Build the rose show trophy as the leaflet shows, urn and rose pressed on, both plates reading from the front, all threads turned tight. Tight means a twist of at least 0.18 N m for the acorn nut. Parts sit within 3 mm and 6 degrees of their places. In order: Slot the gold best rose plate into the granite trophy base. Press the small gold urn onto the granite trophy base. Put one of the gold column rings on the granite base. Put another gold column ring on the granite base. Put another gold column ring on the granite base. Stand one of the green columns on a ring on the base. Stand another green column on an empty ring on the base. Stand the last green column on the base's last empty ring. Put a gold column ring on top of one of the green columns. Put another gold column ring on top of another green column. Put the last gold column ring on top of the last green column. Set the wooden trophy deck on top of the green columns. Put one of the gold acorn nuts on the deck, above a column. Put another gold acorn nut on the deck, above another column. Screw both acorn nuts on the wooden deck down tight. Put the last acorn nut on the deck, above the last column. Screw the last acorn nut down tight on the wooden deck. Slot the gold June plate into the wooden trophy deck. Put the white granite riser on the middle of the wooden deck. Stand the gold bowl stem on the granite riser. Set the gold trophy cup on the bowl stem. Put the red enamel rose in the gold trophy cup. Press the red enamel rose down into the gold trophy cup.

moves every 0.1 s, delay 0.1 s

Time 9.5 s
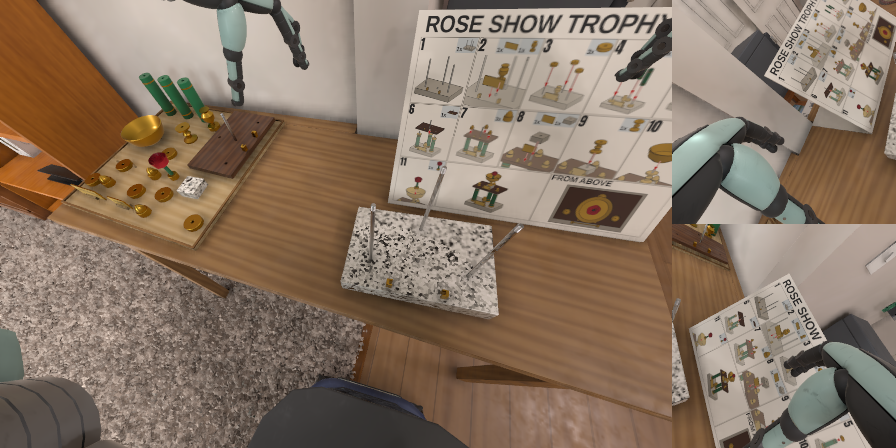C559 R572540300500600500474500596081t513490603i518589604m503590605e623520223 L475540325500600500430500429080t513510603i518411604m503410605e393520286 E516538

R499498498e500517512 Le506517510
Re500515512 L500498499e506515509
R500500499e499513510 L500500499e505512508
Re499509508 Le504509506
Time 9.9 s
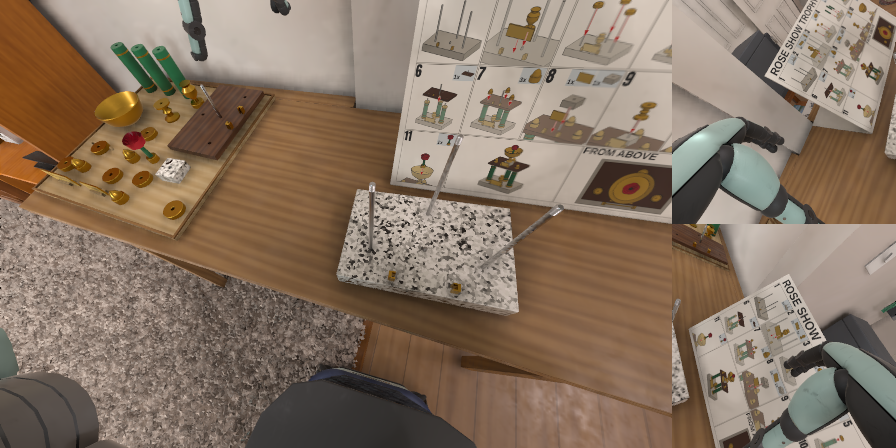C562 R570528294500600500473500596081t513490603i518589604m503590605e622516222 L473528318500600500430500428080t513510603i518411604m503410605e393516282 E516538

hold
hold
hold
hold
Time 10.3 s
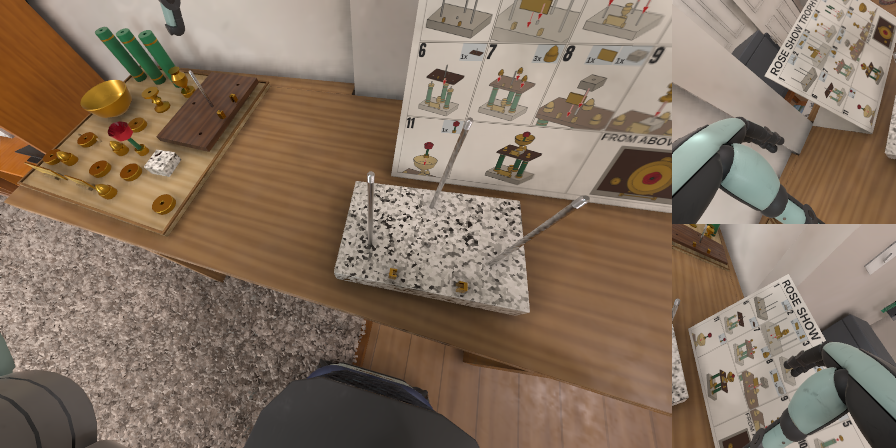C563 R569524292500600500473500596081t513490603i518589604m503590605e621514221 L472524316500600500431500428080t513510603i518411604m503410605e393514281 E516538

hold
E499499
E485484
E462460
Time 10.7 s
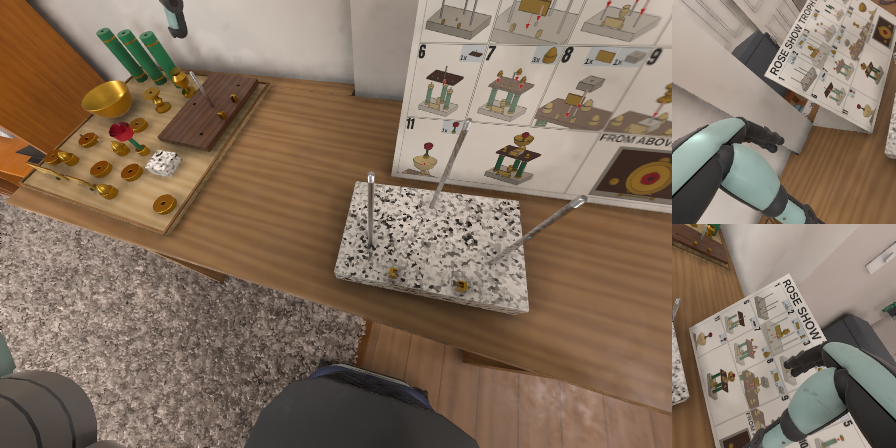C563 R569525292500600500473500596081t513490603i518589604m503590605e621514221 L472525316500600500431500428080t513510603i518411604m503410605e393514281 E516538

E443439
E441436
E458455
hold
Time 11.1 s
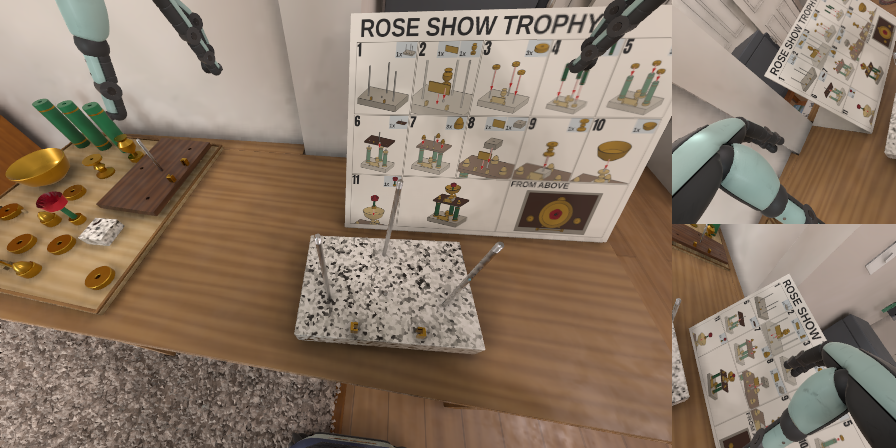C552 R556528300500600500456500590081t513490603i518589604m503590605e620518240 L456528307500600500445500417080t513510603i518411604m503410605e384518258 E504526

hold
hold
hold
hold
